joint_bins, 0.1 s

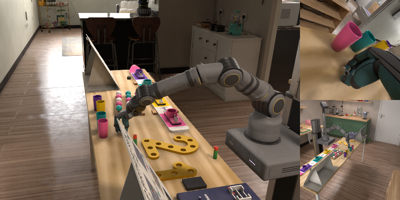R joints -12 50 -30 69 -10 39 58, 639 -136 16, 1 -1 -100, 58 -82 2, 10, tips 13 28 104, 18 51 105, 3 49 105. Torso joints 430. Base. Camera 844 947 589, -27 -89 -36, -96 28 2

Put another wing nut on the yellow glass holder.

133 115 132 137 128 124 112 0 128 128 128 128 128 128 128 128 128 128 128 128 128
